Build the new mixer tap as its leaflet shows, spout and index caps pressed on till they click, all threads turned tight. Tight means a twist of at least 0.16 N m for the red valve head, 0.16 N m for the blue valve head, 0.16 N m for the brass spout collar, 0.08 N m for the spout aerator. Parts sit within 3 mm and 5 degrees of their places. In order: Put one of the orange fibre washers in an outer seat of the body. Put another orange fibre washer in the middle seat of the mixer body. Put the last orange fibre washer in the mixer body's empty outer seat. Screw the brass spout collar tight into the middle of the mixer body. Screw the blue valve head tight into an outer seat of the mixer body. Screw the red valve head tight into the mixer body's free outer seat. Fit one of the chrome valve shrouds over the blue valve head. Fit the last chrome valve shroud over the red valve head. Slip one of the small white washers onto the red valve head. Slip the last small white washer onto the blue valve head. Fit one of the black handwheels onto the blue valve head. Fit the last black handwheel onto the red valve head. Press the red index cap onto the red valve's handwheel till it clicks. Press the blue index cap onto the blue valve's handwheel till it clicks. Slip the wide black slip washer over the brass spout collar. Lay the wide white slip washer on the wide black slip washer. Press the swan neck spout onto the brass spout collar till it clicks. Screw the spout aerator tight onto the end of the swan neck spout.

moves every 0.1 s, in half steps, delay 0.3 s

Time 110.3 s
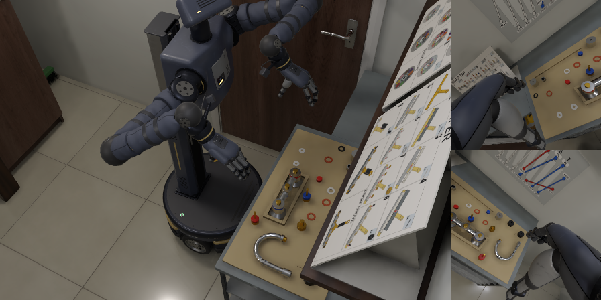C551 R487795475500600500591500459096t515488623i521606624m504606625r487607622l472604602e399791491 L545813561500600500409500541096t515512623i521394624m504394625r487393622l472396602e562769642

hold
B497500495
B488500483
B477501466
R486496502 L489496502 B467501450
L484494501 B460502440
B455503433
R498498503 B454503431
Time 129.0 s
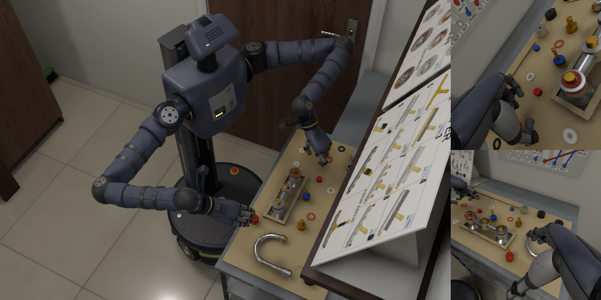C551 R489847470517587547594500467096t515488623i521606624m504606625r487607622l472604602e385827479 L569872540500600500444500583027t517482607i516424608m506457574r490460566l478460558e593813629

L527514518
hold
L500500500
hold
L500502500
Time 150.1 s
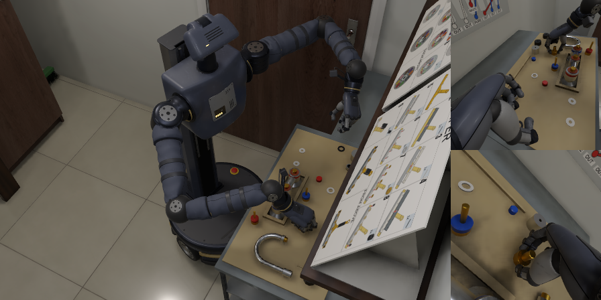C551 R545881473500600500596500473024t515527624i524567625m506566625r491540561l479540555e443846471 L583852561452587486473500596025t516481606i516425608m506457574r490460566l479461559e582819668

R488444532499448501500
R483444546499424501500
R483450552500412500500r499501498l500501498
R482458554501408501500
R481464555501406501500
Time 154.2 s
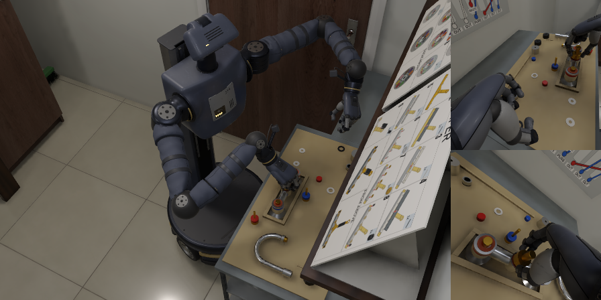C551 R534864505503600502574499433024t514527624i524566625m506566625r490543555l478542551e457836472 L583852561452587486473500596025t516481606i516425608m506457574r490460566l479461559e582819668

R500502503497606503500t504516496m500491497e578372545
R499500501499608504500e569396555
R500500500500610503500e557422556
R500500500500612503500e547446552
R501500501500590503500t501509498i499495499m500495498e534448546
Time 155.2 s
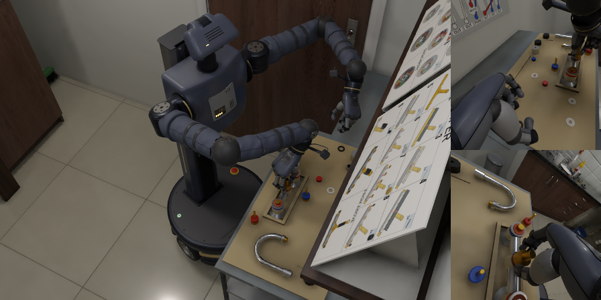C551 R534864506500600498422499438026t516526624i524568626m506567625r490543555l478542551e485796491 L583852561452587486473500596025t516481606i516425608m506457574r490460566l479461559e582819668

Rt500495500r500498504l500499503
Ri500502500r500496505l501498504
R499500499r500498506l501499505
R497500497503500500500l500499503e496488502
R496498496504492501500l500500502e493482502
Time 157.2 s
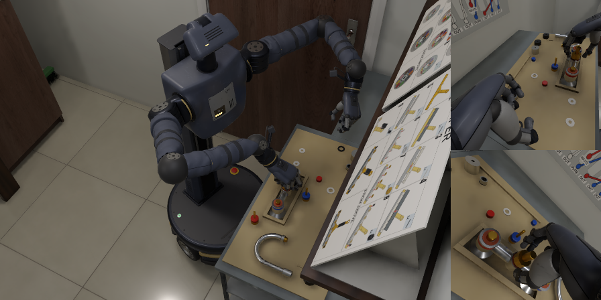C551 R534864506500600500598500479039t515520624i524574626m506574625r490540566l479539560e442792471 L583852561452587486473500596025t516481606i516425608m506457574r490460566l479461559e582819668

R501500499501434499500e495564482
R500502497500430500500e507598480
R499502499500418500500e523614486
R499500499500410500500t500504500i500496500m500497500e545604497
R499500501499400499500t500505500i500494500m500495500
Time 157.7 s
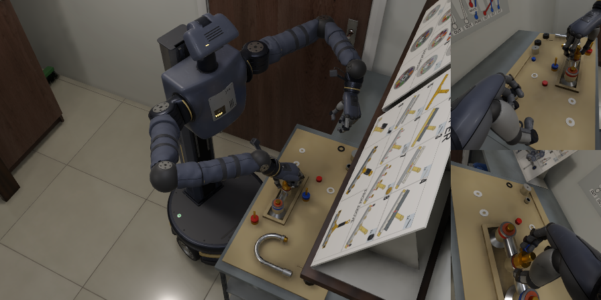C551 R534864506500600500591500542039t515519624i524574626m506574625r490540566l479539559e439806467 L583851561452587486473500596025t516481606i516425608m506457574r490460566l479461559e582819668

R499500501499392499500
R501500501499388499500t499504500i500494500m501495500
R501500501500392500500t499504500i500494500m501495500e597500535
R500500500499428501500t499500500i500494500m500495500
R500498500497470500500i499499500m500495500
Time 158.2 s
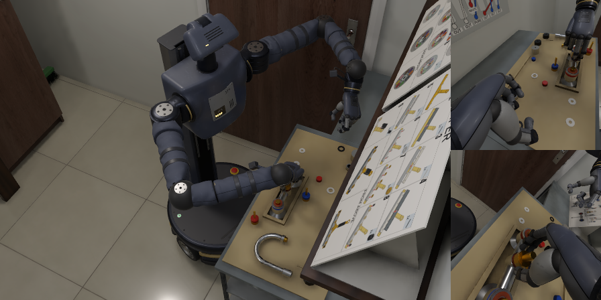C551 R534864505500600500523500597030t516524624i524568626m506569625r490540566l479539559e457823470 L583852561452587486473500596025t516481606i516425608m506457574r490460566l479461559e582819668

R500498500497494500500t500504499i499497499m500499499
R499500499497506500500t500512497i499495498m500497498r500500498l500500499
R500500497499542501500t501518495i499491497m500495497r500500497l500500497
R501500499500584500500m500494498e427498471
R500498500499604499500m499493498r500500497
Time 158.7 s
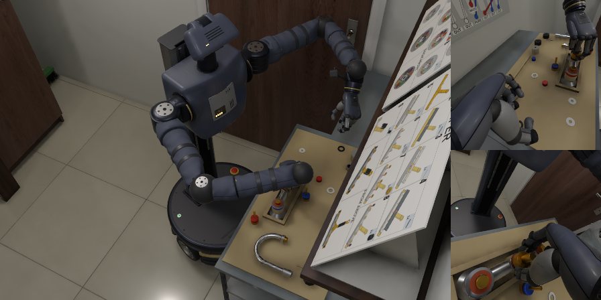C551 R534864506500600500480500598027t515523625i524564626m506565625r490540566l479539559e465822474 L583852561452587486473500596025t516481606i516425608m506457574r490460566l479461559e582819668

R499498499499606499500r500500497l501501498
R500498500501600499500t503517496i498490497m499492497l501501498e421478481
R501498499501594499500m500491497r500500497l501501498e436458488
R500498500500588500500m500492497r500500497l500500498
R499498499500582500500l500500498e469452499
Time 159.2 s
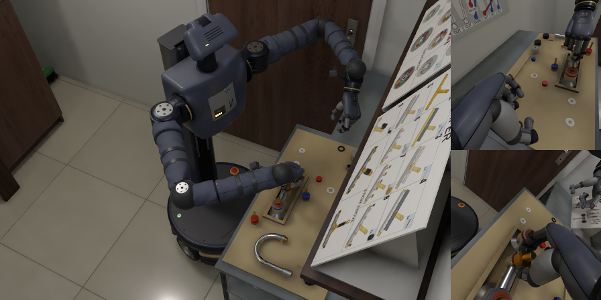C551 R534864506500600500564500577024t514526624i524564625m506565625r490540561l479540555e445820467 L583852561452587486473500596025t516481606i516425608m506457574r490460566l479461559e582819668

R499498499500578500500
R499500499500580500500r500501498l500501498e503490503
R499500499500584500500
R499500499499590501500
R499500499499598501500r499501499l500501499
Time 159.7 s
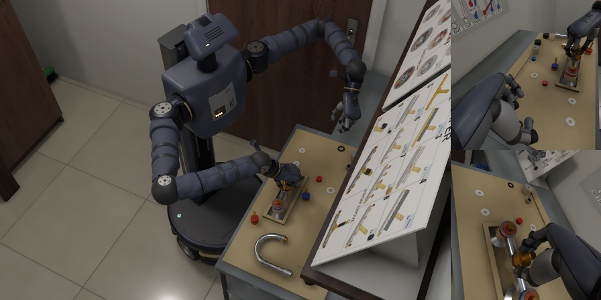C551 R534864505500600500598500518024t515526624i524564625m506565625r490540558l479540553e438810466 L583852561452587486473500596025t516481606i516425608m506457574r490460566l479461559e582819668

R499500499499606501500
R499500499499608501500
R499500499499610501500i498489497r500502499e604492536
R497500500500610503500e601470546
R497500500500608503500e592434559
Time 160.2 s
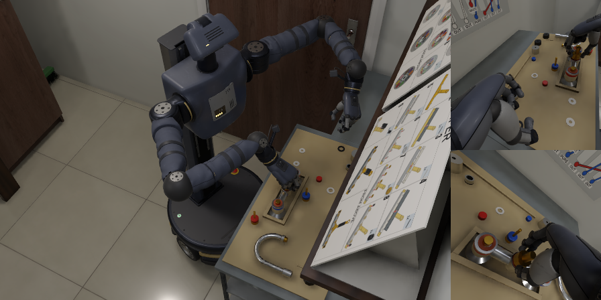C551 R534864505501600501576500435024t515526624i524564625m506565625r490541556l478542551e455809470 L583852561452587486473500596025t516481606i516425608m506457574r490460566l479461559e582819668

R497500500499608501500e579422567
R497500500499608501500e568428571
R497500500500608503500e558444567
R497498500501594501500t501511497i499493498m500495498e543466551
R497498500500554500500t500503500i500499500m500499500
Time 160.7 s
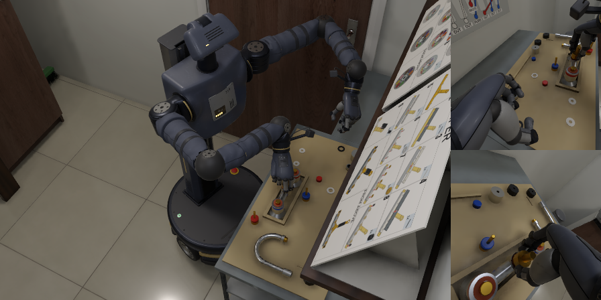C551 R534864505501600500484500401024t516526624i524564626m506565625r490543556l478542551e477794486 L583852561452587486473500596025t516481606i516425608m506457574r490460566l479461559e582819668

Rt500499500i500501500m500501500
Rt500498500i500503500m500503500
Rt501498500i500504500m500504500
Rt500496500i500507500m500506500r500499501l500500501
Rt500495500i500508500m500506500r500498504l500498503
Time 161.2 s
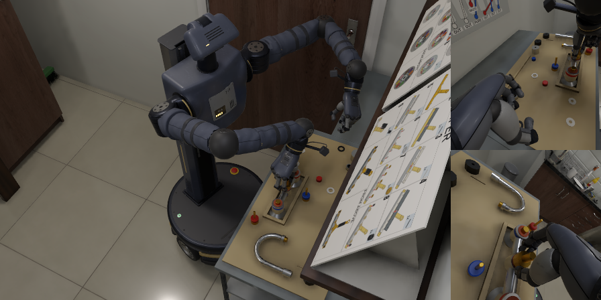C551 R534864505500600500435500424027t515523625i524565626m506566625r490543556l478542551e483790493 L583852561452587486473500596025t516481606i516425608m506457574r490460566l479461559e582819668

Rt499497500i499505500r500499504l501497504
Rt499500500r500499507l500499503
Rr500499505l500500502
Rt500501500r500500504l500500502
R500500500500490500500r500500502
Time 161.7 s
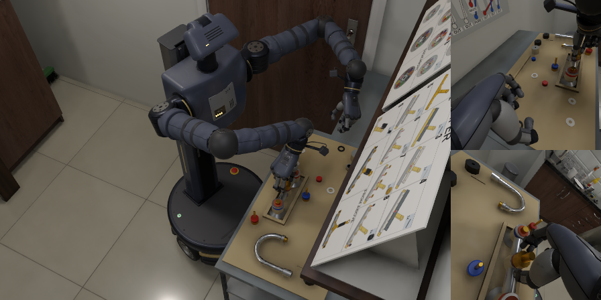C551 R534864505500600500436500423040t515519625i524574626m506573625r490541560l478540555e483790492 L583852561452587486473500596025t516481606i516425608m506457574r490460566l479461559e582819668

R500500500500454500500r500500502l500500502
R499500499500418500500e465476482
R499498499501400499500l500500502
R500498500500394500500r500500501
R500500500500392500500e429488459
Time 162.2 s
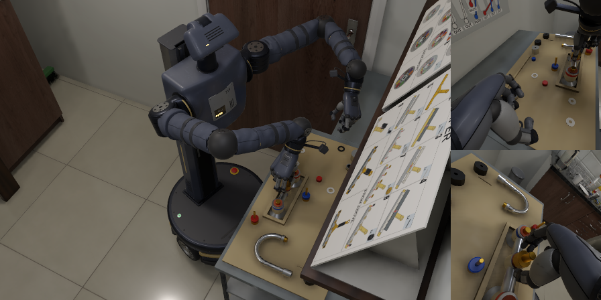C551 R534864505500600500455500411039t515520625i523574626m506573625r490541565l478540557e479787490 L583852561452587486473500596025t516481606i516425608m506457574r490460566l479461559e582819668

R500500500500392500500l501500501
R500500500501394499500e409502455
R499500501501394499500l501499501
R499500501500396500500e410520460
R499500499500398500500e422516471
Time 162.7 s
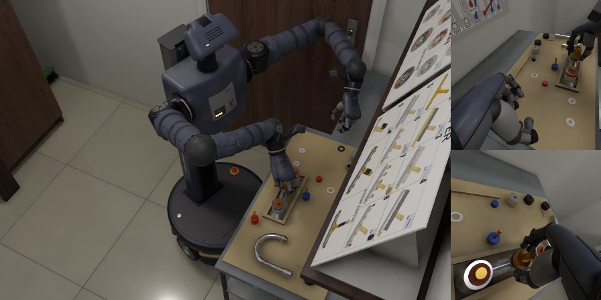C551 R534864505499600500551500414039t515520625i523574626m506573625r490540566l478540559e460785479 L583852561452587486473500596025t516481606i516425608m506457574r490460566l479461559e582819668

R501500499501412499500e441502485
R501498499501428499500
R501498499501436499500
R501498499501438499500
R501500499501438499500e487556478
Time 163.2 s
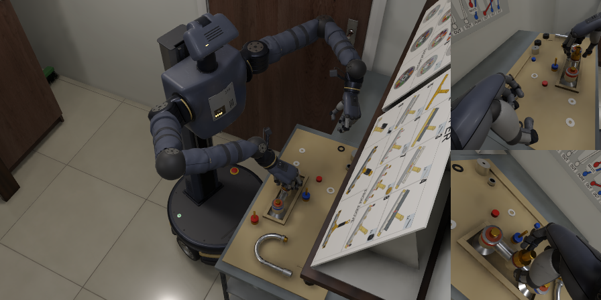C551 R534864505500600500599500488039t515520625i523574626m506573625r490540566l479539560e442787473 L583852561452587486473500596025t516481606i516425608m506457574r490460566l479461559e582819668

R501500499500438500500e493586472
R499502499500434500500e503602476
R499502499500422500500e522610484
R500500500499410499500t500503500i500496500m500498501e541592496
R500500500499402499500t500506500i500494500m500495501
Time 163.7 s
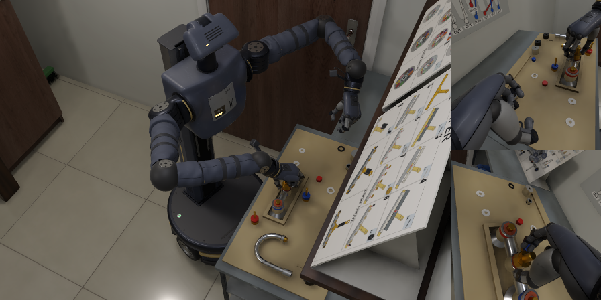C551 R534864505500600500590500544039t515520625i523574626m506573625r490540566l479539560e439804467 L583852561452587486473500596025t516481606i516425608m506457574r490460566l479461559e582819668

R501500501499396499500i500494500m500495500
R500500503500392500500t500505500i500494500m500494500
R499500501499394501500t500501500i500494500m500494500e596502534
R500500500497426500500i500494500m500494500
R501500501497468500500t499502499i500498499m500498499
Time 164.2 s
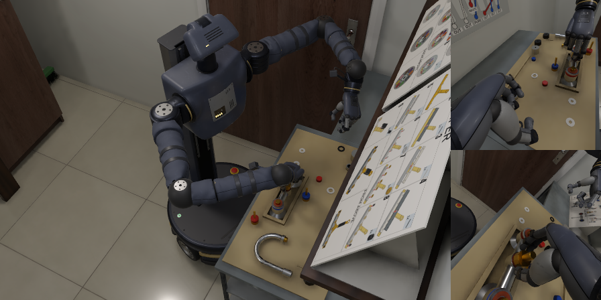C551 R534864505500600501523499597029t515524625i523568626m506569626r490540566l479539560e457820470 L583852561452587486473500596025t516481606i516425608m506457574r490460566l479461559e582819668

Rt499510498i500496498m500498498r500500499l500500499
R500500497500504500500t500517496i499494498m500496498r500500497l500500498
R501500499500538500500t500522494i499491497m500493497l501500497
R500498500497580500500t500519495m500492497r500500497e427494471
R500498500499602499500r500500497l501501497
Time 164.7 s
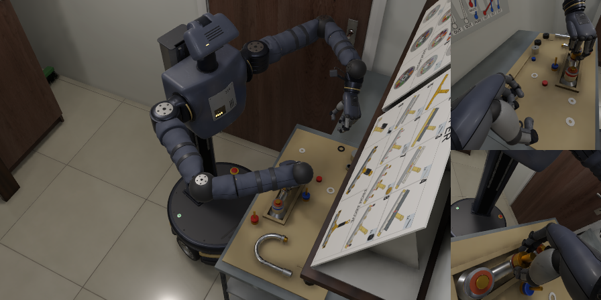C551 R534864505500600501480499598025t516525625i524564625m506566625r490540565l479539559e465820474 L583852561452587486473500596025t516481606i516425608m506457574r490460566l479461559e582819668

R501498499500608500500t501518495r500500497e411482474
R501498499501602499500t503518495r500500497l500500498
R501498499501594499500m499491497r500500497l500500498e436448491
R501498499500588500500
R500498497500582500500r500501497l500501498
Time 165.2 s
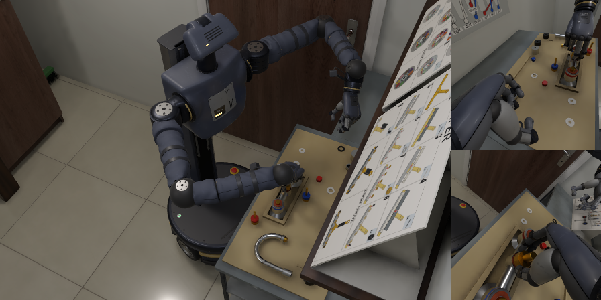C551 R534864506499600500562500578024t515526624i524564625m506566625r490540561l479540555e445817467 L583851561452587486473500596025t516481606i516425608m506457574r490460566l479461559e582819668

R500498497500576500500
R499498499500576500500e497476503
R499500499500578500500i498490497r499501499l500501499e510496501
R500500497500582500500
R499500499499590501500
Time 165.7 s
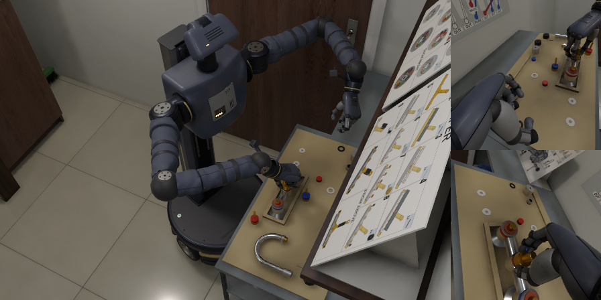C551 R534864505500600500598500521024t516526624i525565625m506566625r491541557l479540552e438805467 L583852561452587486473500596025t516481606i516425608m506457574r490460566l479461559e582819668

R499500499499598501500r500501499l500501499
R497500497500604500500e585482524
R497500497501608501500
R497500497500608503500e599492539
R497500497500608503500e592476550
